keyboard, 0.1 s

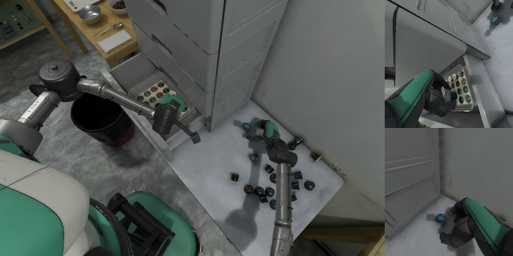R 223 780 356, -43 84 33, 56 -3 83, 30, tips 15 16 124, 15 78 125, 7 43 74, -10 40 66, -22 39 60. L -97 670 372, -38 91 16, -48 -5 -88, 13, tips 15 -28 124, 15 -66 125, 7 -45 63, -10 -42 56, -22 -42 51. Base. Camera 850, -2 90 43, 100 3 0

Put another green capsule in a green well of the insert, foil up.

R> d2 f3 w5 e1 j1 x1 L> a15 f9 w16 q2 x13
